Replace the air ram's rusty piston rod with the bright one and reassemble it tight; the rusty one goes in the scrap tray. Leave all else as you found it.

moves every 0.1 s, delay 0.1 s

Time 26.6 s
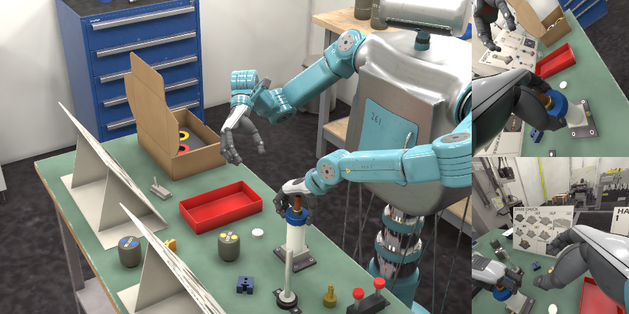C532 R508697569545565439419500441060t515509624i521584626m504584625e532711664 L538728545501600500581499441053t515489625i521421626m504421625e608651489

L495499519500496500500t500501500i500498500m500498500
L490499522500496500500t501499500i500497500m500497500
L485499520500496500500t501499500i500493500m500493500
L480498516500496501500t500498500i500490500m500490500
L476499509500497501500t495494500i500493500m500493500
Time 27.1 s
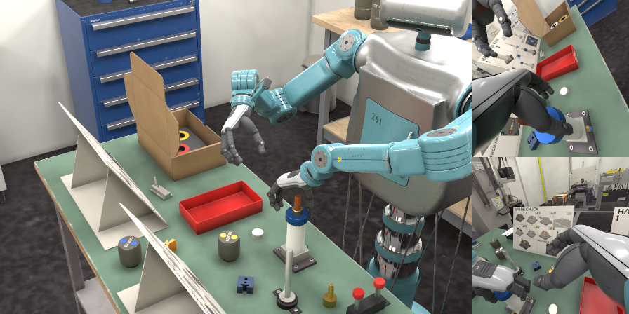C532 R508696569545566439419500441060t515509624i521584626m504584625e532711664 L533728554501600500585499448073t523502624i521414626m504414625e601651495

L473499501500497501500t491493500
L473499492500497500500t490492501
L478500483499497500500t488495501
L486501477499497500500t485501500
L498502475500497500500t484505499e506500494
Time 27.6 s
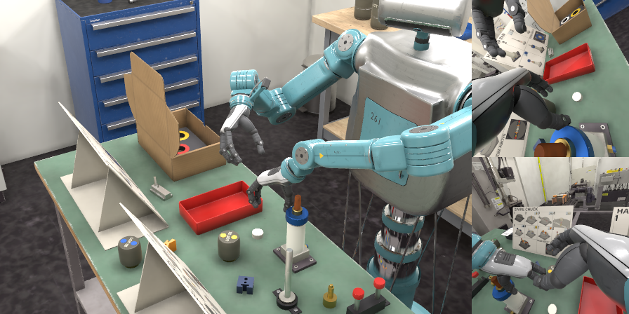C532 R507697569545565439419500441060t515509624i521584626m504584625e532711664 L521727552501600500589499454061t519486625i521411626m504411625e596652499

L507503477500497500500t487509498
L514502482500497500500t493512498
L518502488500496500500t499513499
L520501494501496500500t503512500
L520501500501496500500t506509500
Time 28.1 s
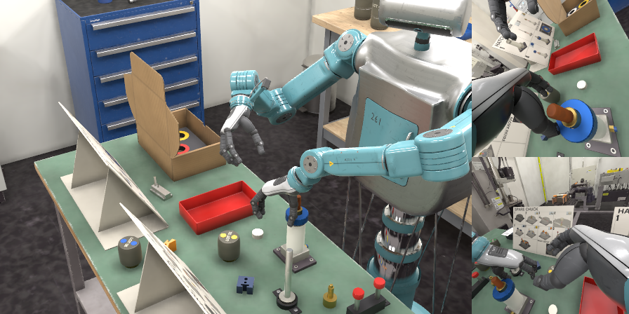C532 R508697569545565439419500441060t515509624i521584626m504584625e532711664 L527727543500600500592500460070t503496623i521411626m504411625e603651493

L518500507500496499500t509506501
L515500513500495499500t511502501
L507500519500495500500t513499502
L498500521500496500500t514496501
L489499519500496500500t512492501
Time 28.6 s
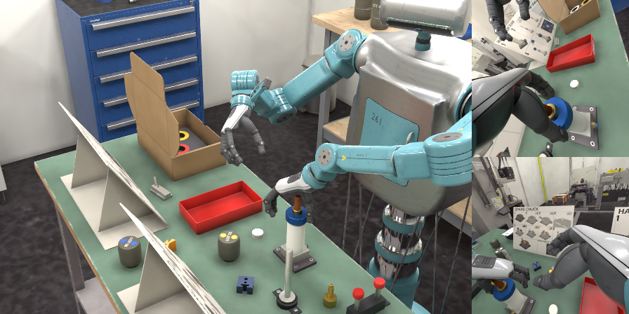C532 R508696568545566439419500441060t515509624i521584626m504584625e532711664 L534727549501600500594499467082t515507623i521411626m504411625e604652493

L482500514500496500500t507488501
L479500507500496500500t499487501e485499513
L479500499500496500500t497489501
L479500492500496500500t495491501
L481501486499496500500t493494500
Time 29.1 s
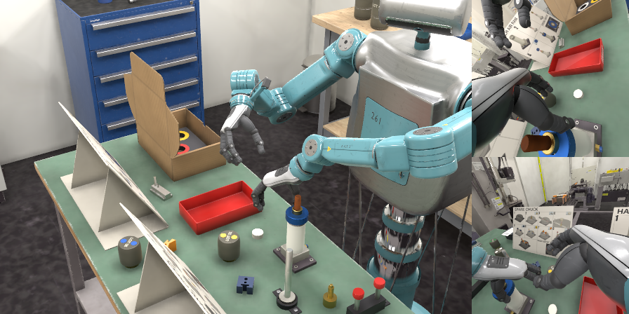C532 R508697569545565439419500441060t515509624i521584626m504584625e532710664 L524727553501600501597499475067t527493624i521411626m504411625e596652499

L487501480499496500500t491498500
L496501476500496500500t489501500
L505502476500497500500t486505500
L513502479500497500500t486510500
L519503485500496500500t489514499
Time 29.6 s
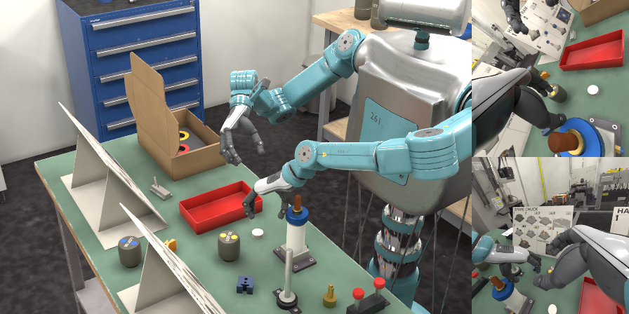C532 R507697569545565439419500441060t515509624i521584626m504584625e532711664 L522726543501600500598499482058t511483624i521411626m504411625e600653496

L522503493500496500500t496516499e515498488
L522502500500496500500t502515499
L520501506500496500500t505512500
L516500513500496499500t509508500
L511500518500496499500t512503501
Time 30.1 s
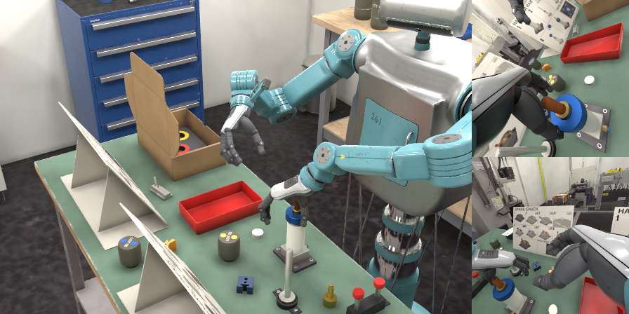C532 R508697568545565439419500441060t515509624i521584626m504584625e532711664 L532727542500600500599500489077t504502623i521411626m504411625e605653492

L502500520500496500500t514500501
L493499519500495500500t513496501
L485499515500495500500t511492501
L480500508500496500500t505489501
L479500500500496500500t498489501
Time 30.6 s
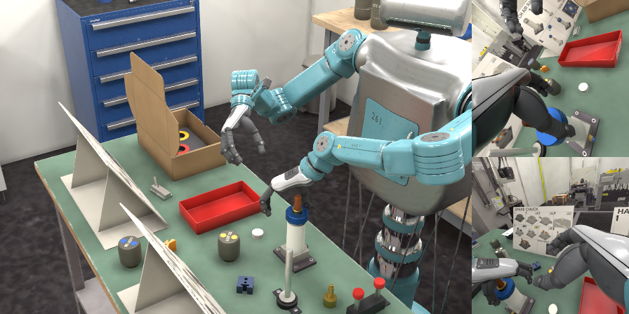C532 R508697569545565439419500441060t515509624i521584626m504584625e532711664 L529727551501600500600499496077t525502624i521411626m504411625e598654497

L480500494500496500500t496490501e490500509
L482500488500496500500t494492500e494498506
L484500482499496500500
L492501477499496500500t491496500
L502502476500496500500t489500500
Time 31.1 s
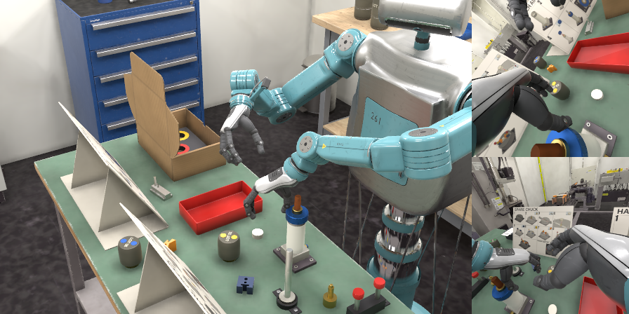C532 R507697569545565439419500441060t515509624i521584626m504584625e532710664 L520726545500600500600500504063t523489624i521411626m504411625e596654499

L511502478500496500500t487504500
L518502484500497500500t492498500i500503500m500504500
L523502492500497499500t499500500i500509500m500510500
L524501499500496499500t504500501i500501500m500501500
L523501507500496500500t506491500i500507500m500503500e508497494
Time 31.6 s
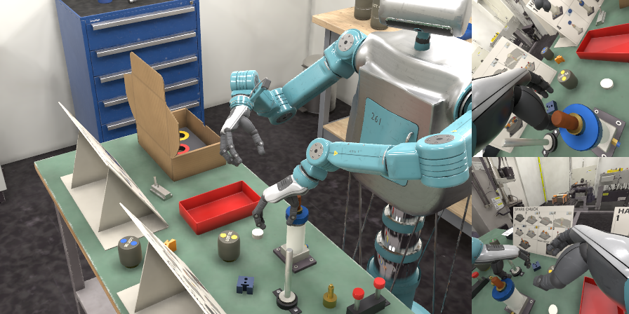C532 R508697568545565439419500441060t515509624i521584626m504584625e532711664 L528726537501600500599499512048t508480623i521416626m504417625e603654493

L523500514500496500500t508482497i499513499m500506499
L523499520500496499500t508480495i499516498m500509498
L519499524501497499500t509512502i500501500m500504500
L510498520501498500500t511520504
R499500503 L502498514501492500500t515518503i501494501
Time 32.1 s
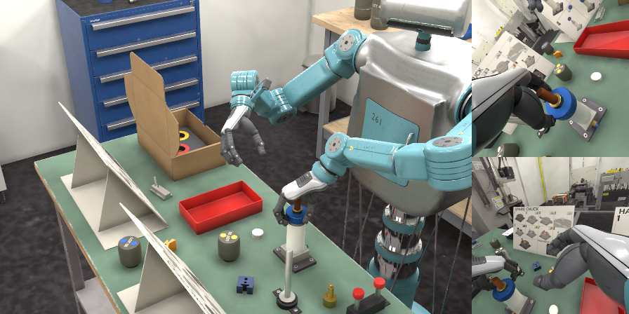C532 R508697568545566439419500441060t515509624i521584626m504584625e532711664 L538725543500600500598500518048t506485624i521421625m504422625e604654492

L500500506500472499500t517508501e480503515
L500501501500453499500t513502500e469506526
L500501500499445500500t504497500i500501500
L500500500499443500500t496488499i500505499m500503499e467513536
L501500500499443499500t494480498i499510499m500506499
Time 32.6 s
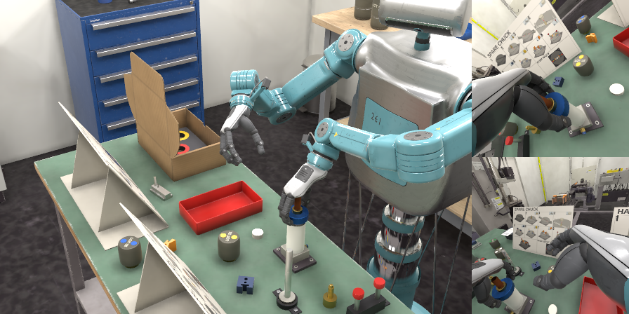C532 R508697569545565439419500441060t515509624i521584626m504584625e532711664 L537726544500600501557499582053t520489624i521421626m504421625e590658505

L502500500500443499500t497476497i499513498m500508499e474508537
L502501500500444499500t499480497i499511498e477496537
L502499500499451499500t499485498i499509499m501506499e482486533
L502496501499471500500t499489499i500507499m501505499
L501494501t499492499i500505499m501504499
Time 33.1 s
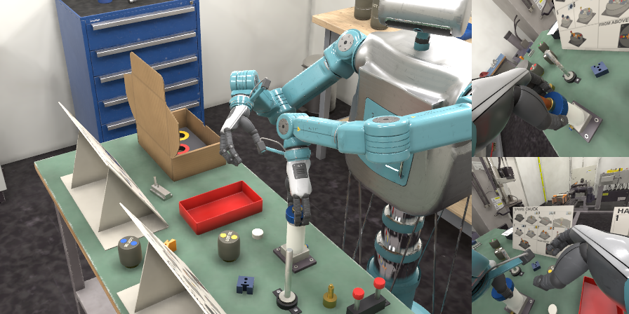C532 R507697569545565439419500441060t515509624i521584626m504584625e532711664 L537725544499600500473500596050t519486625i521421625m504421626e580657521

Lt499494499i499504499m500504499
L501498501m500503499
Lm500504499
Lt500492500i500506500m500505499
L500497500t500490499i500507499m500506499e500494501
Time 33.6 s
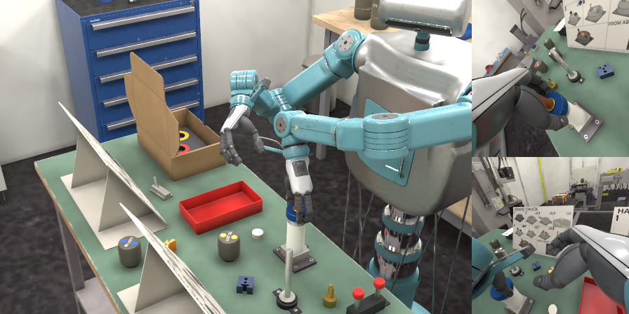C532 R507697569545565439419500441060t515509624i521584626m504584625e532711664 L537724544499600500472499596051t519487624i521421625m504421625e580656521

L500489500e500486502
L500480501i499507499
L501472501i499506500m500505499
L502467499t500491499i499504500m501504499
L507462495t500493499i500502500m501503499
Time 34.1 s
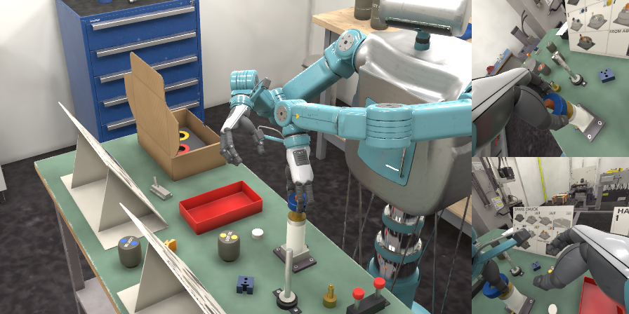C532 R508697569545565439419500441060t515509624i521584626m504584625e532711664 L538713544499600500473499596049t520487624i521423625m503421625e582648521

L514464490500504499500t499494500i500501500
L523478485500517499500t498497500i500499500m500503500e522478472
L530493480500532500500t497498500m500502500
L533501478500543500500i500499500
L533504478500548499500t498498500
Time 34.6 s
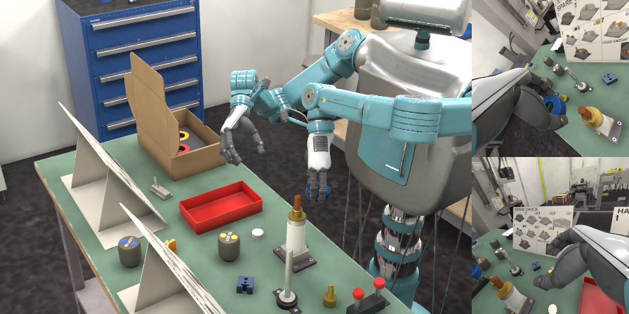C532 R508697569545565439419500441060t515509624i521584626m504584625e532711664 L550703536499600501515500599050t518486624i521423625m504420626e595639504

L532507480500550499500m500503499e557499453
L530512482500550499500t500496500i500502500m500505499e565505455
L527519484501551499500t501494500e572514460
L523525486501551499500i500502500
L515532491500551500500m500504500
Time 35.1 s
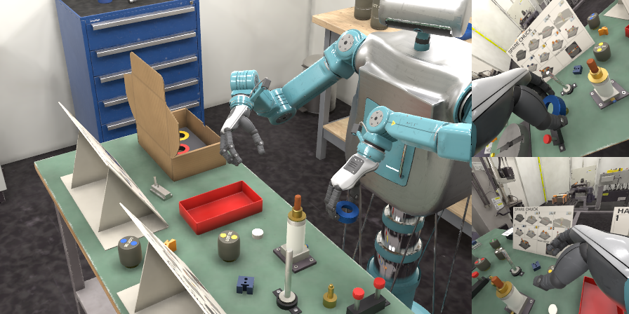C532 R508697569545565439419500441060t515509624i521584626m504584625e532711664 L565711526501600501588499547049t519486625i521424625m503421625e630644481

L508536495500550500500t499496500i501500500m500503500e549524487
L504538497500548500500t498497500i500499500e530513494
L502536498501546500500t498498499
L500529498501537500500
L499522498501528500500m501503499
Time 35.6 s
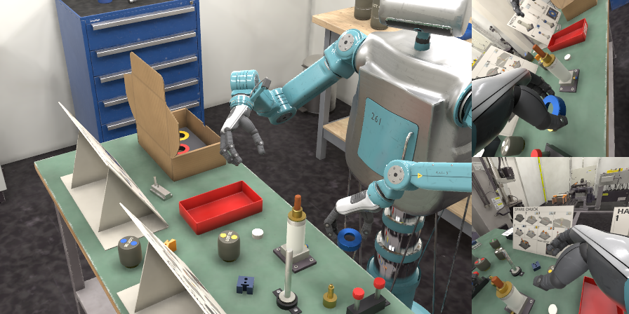C532 R508697569545565439419500441060t515509624i521584626m504584625e532711664 L568729525501600500593499464050t518487624i521423625m503420626e643650478

L499520499500525499500
L499519499500524500500t500496500i500501500m500504499e483499501
L498519498499525500500t500495500e491520499
L499520499500526500500e495535498
L500521500500527501500e497538499
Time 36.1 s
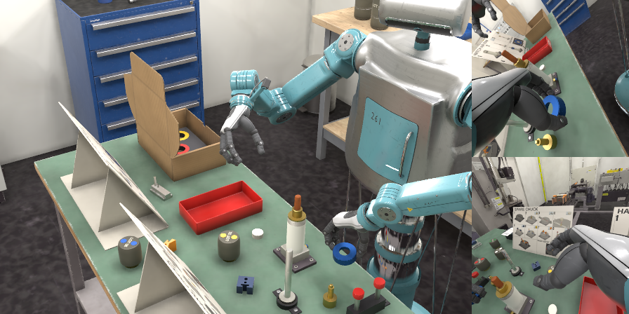C532 R508697569545565439419500441060t515509624i521584626m504584625e532710664 L567740525502600499568498426049t518486624i521424625m503421626e636656478

L501522501500526501500t500496500m500503499e495537501
L501528500500516501500t499497500e494532503
L500534500
L500529500500501500500i500499500m501503500
L500520500t499497500
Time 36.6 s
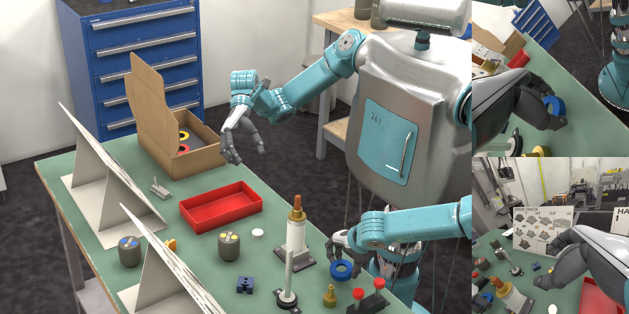C532 R508697569545565439419500441060t515509624i521584626m504584625e532711664 L568755525501600500548499412050t517487624i521424625m503421625e633671480

L500513500
L500510500t500498500
L500506500t500499500m500501500
Lt500501500m500499500
Lt500501500i500499500m500498500
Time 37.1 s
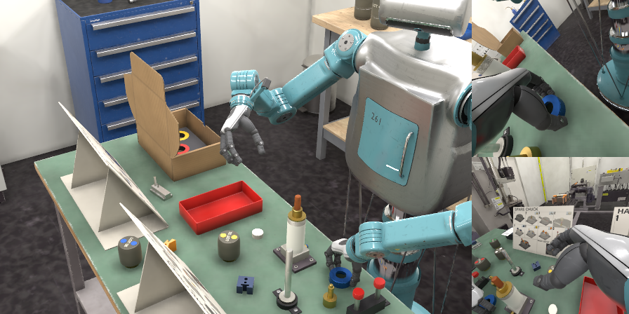C532 R508697569545565439419500441060t515509624i521584626m504584625e532711664 L567759525501600500548499412052t517488625i521423625m504420626e632674480

L500501500t500502500i500498500m500497500
Lt500503500i500497500m500497500
Lt500506500i500492500m499493500
Lt499506500i500491500m500490500
Lt498504500m500490500
Li500496500
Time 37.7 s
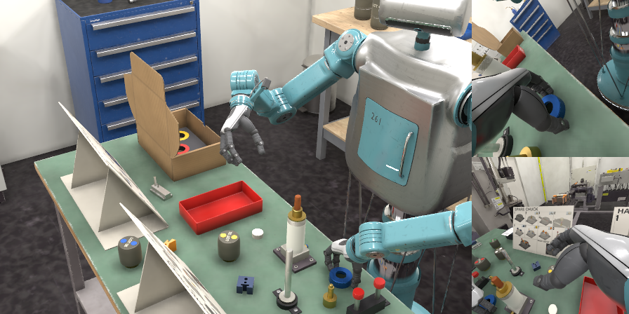C532 R508697569545565439419500441060t515509624i521584626m504584625e532711664 L567759525501600500548499412067t517494625i521413625m504411625e632674480

Lm500496500
hold
hold
L500489500m501500500
L500476500
L499463500m500503500
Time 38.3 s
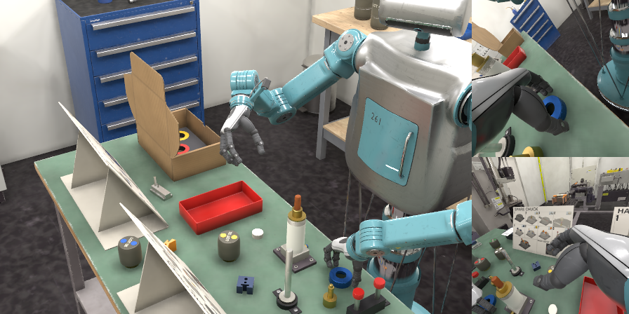C532 R508697569545565439419500441060t515509624i521584626m504584625e532711664 L567755525501600500548499412070t516495625i521412625m505408625e634671479

L500454500500499500500m500504500e510474495
L500448500500498500500e510472496
L500447500500498500500t500498500i500503500m500502500e512474497
L500446500500498500500t500492500i500508500m500507500
L499446501500497499500t500489500i500512500m500512500
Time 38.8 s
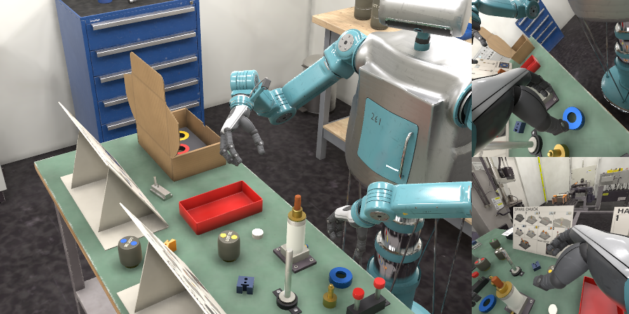C532 R508697569545565439419500441060t515509624i521584626m504584625e532711664 L567728525500600499551499414064t516492625i521415625m504413625e640658477

L494447504500497499500t499489500i500512500m500512500
L487450508501498500500t499490500i500505500m500510500e493478502
L476460516501498500500t500497500i500505500
L466471522500498499500t500498500
L459484527500498500500
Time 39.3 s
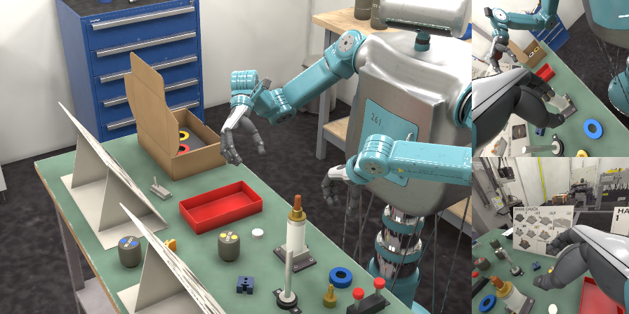C532 R508697569545565439419500441060t515509624i521584626m504584625e532711664 L558704531501600499554499416039t515481625i521427625m504427625e632647480

L456495529500497500500t500494499i500504499m500503499e451492517
L458506528500497500500t500499500i500501500m500501500e453496519
L462515525500497501500t500499500i500499500e459501518
L476529516m500499500e474509512
L490539506500498501500i500499500
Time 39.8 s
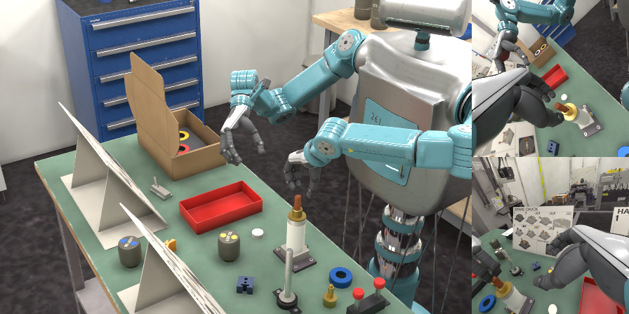C532 R507697569545565439419500441060t515509624i521584626m504584625e532711664 L538709545501600499558499419036t515479624i521428625m504428625e611647489

L498536500
L501529500t500497500i500502500m500502500
L500521500t500494500i500504500m500504500
L500515500i500504500m500504500
Lt500495500i500504500m500504500
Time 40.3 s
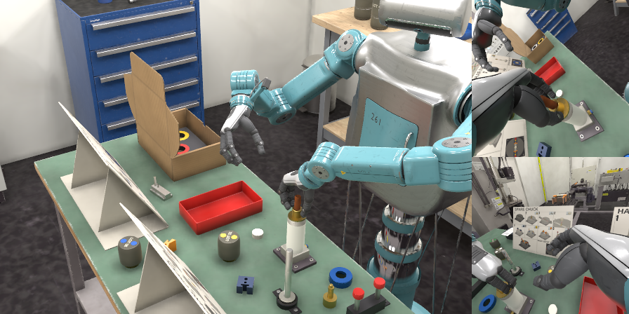C532 R508697569545565439419500441060t515509624i521584626m504584625e532711664 L538723545501600499559499419028t515474625i521431625m505431625e608654489

Lt500498500i500504500m500504500
Lt500501500i500504500m500504500
L500501500i500505500m500504500
Li500505500m500504500
Li500502500m500504500
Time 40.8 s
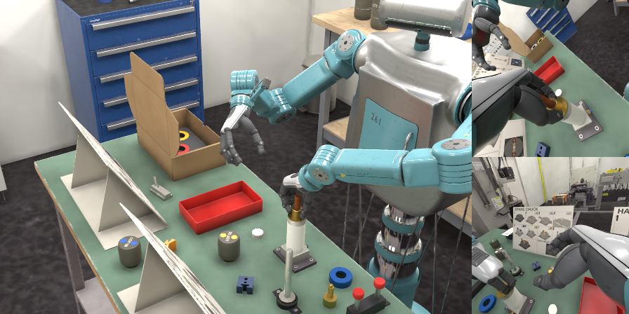C532 R508697569545565439419500441060t515509624i521584626m504584625e532711664 L538723545501600499559499419023t515474625i521437626m505437625e608654489

Li500499500m500504500
Lt500498500i500501500m499500500
Lt501493499i500505499m500501499
Lt501489498i500508498m500502499
L500499500i500507498
L500494500m500503499
R501501499t500504500i500499499m500497500 L500487500
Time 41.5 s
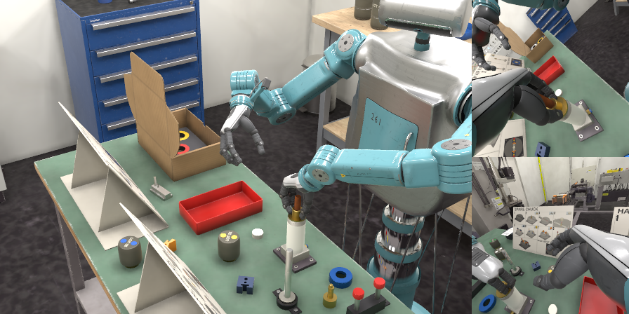C532 R508697569545565439419500441060t515509624i521584626m504584625e532711664 L538723545501600499559499419019t515472625i521438626m504439625e609654489

R507504495t500509500i500493499m500492500 L500479500i499507498
R515508491t500513500i500489500m500488500 L500472500e504483500
R523513485t500502500i500499500m500499500 L500467500t501490498
R529517481499501500500t500505500i500496500m500499500 L501464499t501489497i500508498
R532519478t500502500i500496500m500496500 L505465496t501487496i500509497m500504498
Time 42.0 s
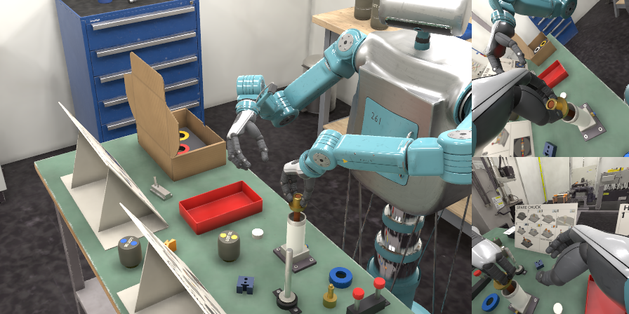C532 R515701564545565439419500441044t515518624i521577625m504577626e537715661 L538710545500600499559499419019t515472625i521438626m504439625e611646489

R533519477500501500500i500495500m500495500 L510468492
R531518479t500500499i500499500m500499500 L524481482t501488497e528492488
R527516482t500506499i500497499m500499499 L537494473e541500482
R521512486t500501500i500498500m500498500 L543501469e549505481
R514508490t500502500i500498500m500498500 L543502468e551507484
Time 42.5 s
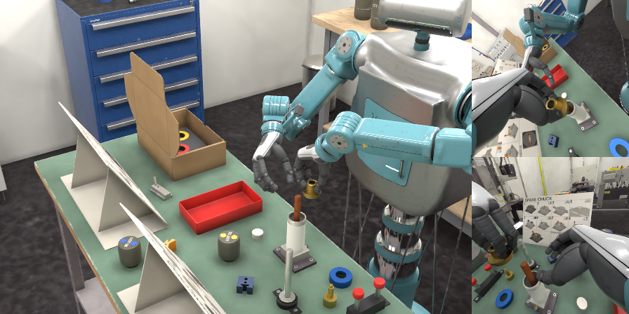C532 R530710553544565438418500442034t515523624i521572625m504573625e545722655 L550700536500600499559499420018t515472624i522438625m504439625e628644482

R507505496500501500500t501506499i500495499m500496499 L541503470e549509488
Rt500499500i500501500m500499500 L537502473e545510492
Ri500501500 L528502479500500499500e533508496
Rm500501501 L519502486e523506498
Rm500501500 L509500493e510501500
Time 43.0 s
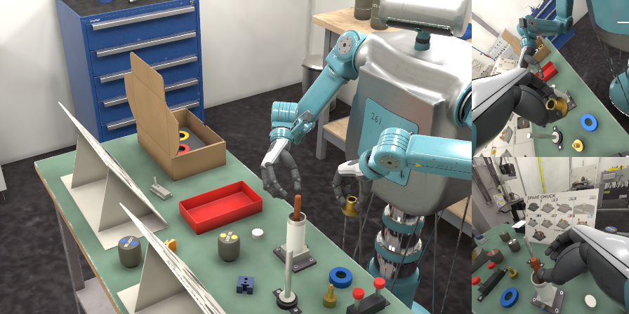C532 R533712551543565438418500443032t515523624i521571625m504571625e546723654 L569701522500600500560500420018t515472624i522438625m504439625e649649478

L503500498
hold
hold
R505507493
R509513487t500502500i500499500m500498500
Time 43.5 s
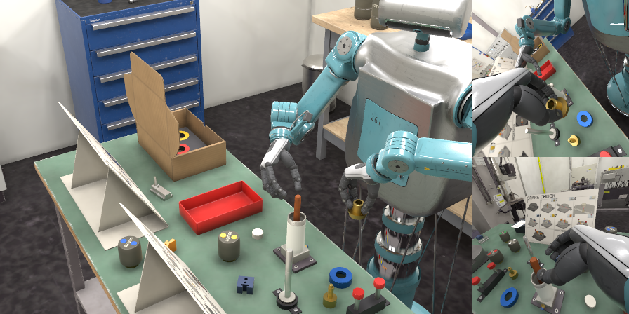C532 R533712551543565438418500443034t515522624i521571625m504571625e547724653 L570701521501600500559499420018t515472624i522438625m504439625e649648478

R510515485t500504500i500497500m500495500
R509513488
R505508493t500504500i500497500m500495500 L500499500
Rt500503500i500497500m500495500
R500500500500499500500t500503500i500497500m500495500 Li499509497m501502499
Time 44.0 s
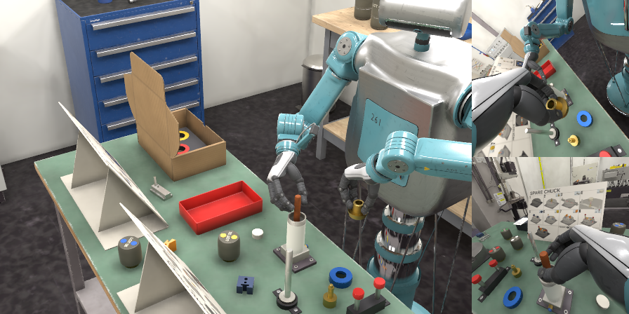C532 R537718545543565438418500443025t515527624i521567625m504566625e550726650 L570701520501600500559499420018t515472624i522438625m504439625e649648478

Rt500503500i500496500m500495500
Rt500503500m500495500
Rt500503500i500496500m500495500
Rt500503500i500496500m500495500
Rt500504500m500500499
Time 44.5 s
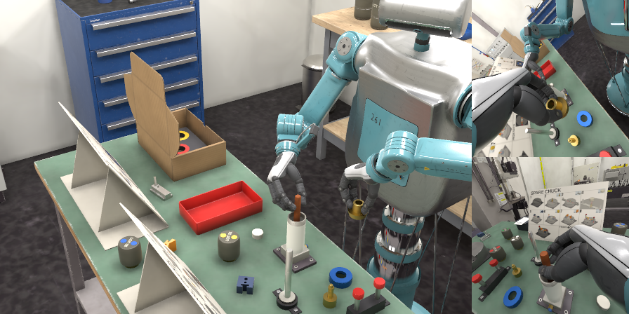C532 R537718545544565438418500442015t515530624i521562625m504559626e550726650 L570701520501600500559499420018t515472624i522438625m505439625e649648478

Rt500499500i500496500m500501499
Ri500496500
R500499500i500496500
R500492500t500505499i500499499 Lt503488497m500503499
R500484500t501511497i500497498m500498499
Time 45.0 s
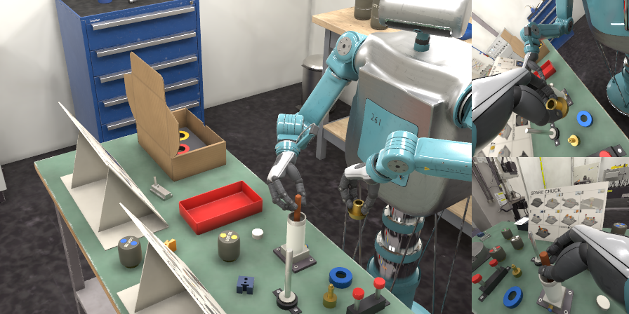C532 R537718545544565438418500442014t515529624i521557625m504559625e549725650 L570701520501600500559499420018t515472624i522438625m505439625e649648478

R500473500t501509498
R500465500i500497499m500497499
R500458500t500505499i500498500m500495499
R500455500t500506498i500497499m500498499e474475486
R499454501500501500500t500507498i499496499m500498500e472471487
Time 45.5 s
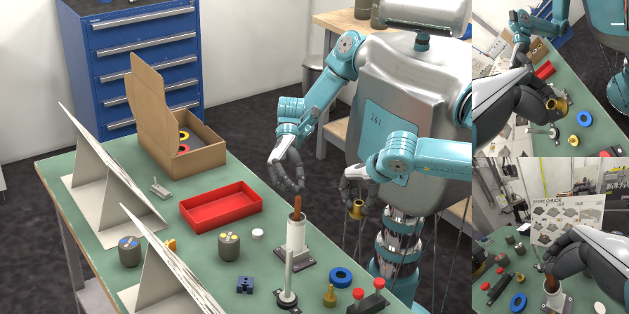C532 R537700545544565438418500442001t516539622i521554624m504556624e541718642 L570701520501600500559499420018t516472624i522438625m504439625e649648478

R495457505500502500500t499497503i500501502m500498502
R484472517500505500500t499496503i500501502m500498502
R472489530500510500500t500498502i500499501m500497501
R464501538500513500500t500504500i500496500m500496499
R461507540500513500500m500497500
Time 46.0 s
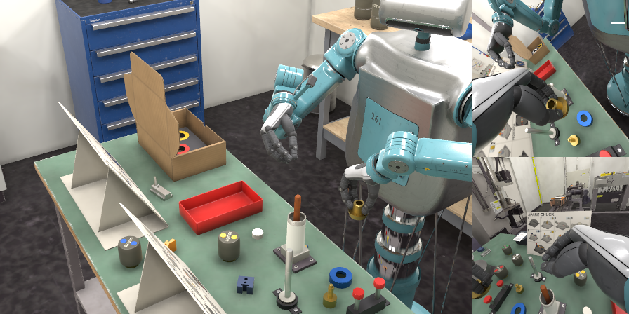C532 R528686554536565433412500452000t515538624i521554625m504553626e533712647 L570701520501600500559499420018t516472624i522438625m504439625e649648478

R461509539501513500500t500504500
R462510539501514500500t501506498i500496498m500498499
R462510539500514500500t501512496i499491497m500495498
R462509540500514501500t501505498i500495499m500498499
R462509540501514501500t500503499i500497499
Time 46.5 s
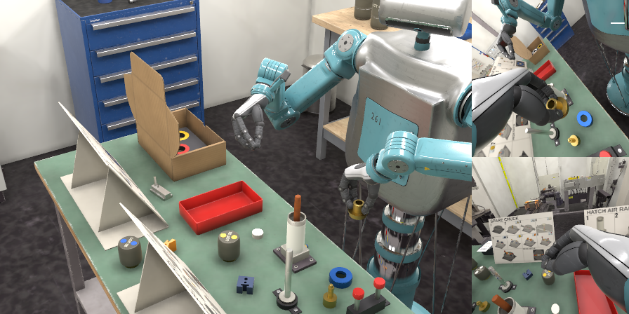C532 R507691575519565427403500475000t515543624i521551626m504549625e536714666 L570701520501600500559499420018t516472624i522438625m504439625e649648478

R462510538501514500500i500497499
R465516535500513500500
R470523531500511500500
R481532520500507500500
R492538508 Lt501487497m500502500
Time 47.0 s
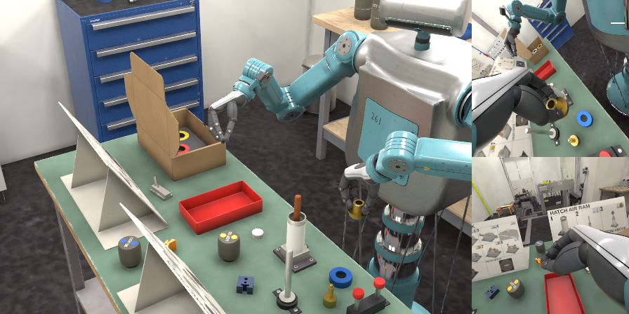C532 R488699594502566425400500497000t515542624i521551626m504549625e544717679 L570701520501600500559499420018t516472624i522438625m504439625e649648478

R499533501
R500523500
R500512500
hold
hold
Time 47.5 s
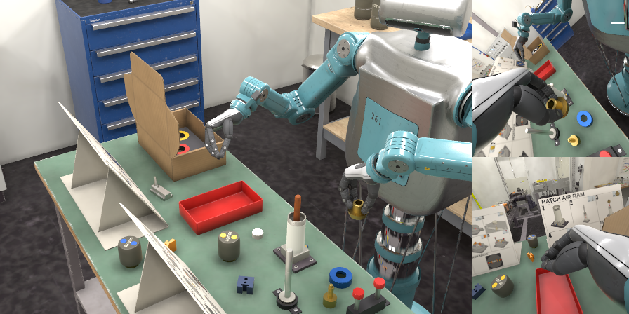C532 R487712595501566424400500498000t515542624i521551626m504549625e550720681 L570701520501600500559499420018t515472624i522438625m504439626e649648478

hold
R508499492500497500500t501501499i500499499m500502500
R517499484500493500500t500493500i500508501m500510501
R526498475500490500500t500483500i500517500m500518501
R532497469500487500500t500481500i500519500m500520500
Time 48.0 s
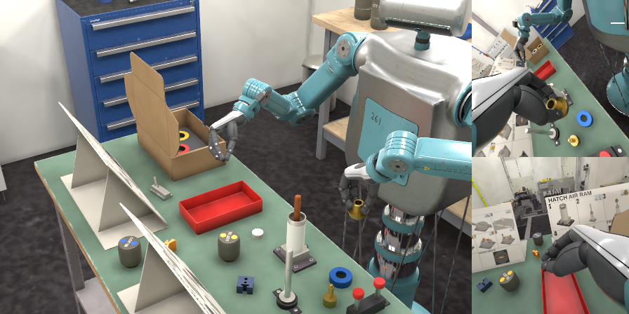C532 R494712588508566425401500490007t515535624i522558626m504558625e549721678 L570701520501600500559499420018t515472624i522438625m504439626e649648478

R536497466500485500500t500486500i500514499m500514500
R537497465500485500500
R537497464500485500500
R537497464500485500500
R537497465500485500500
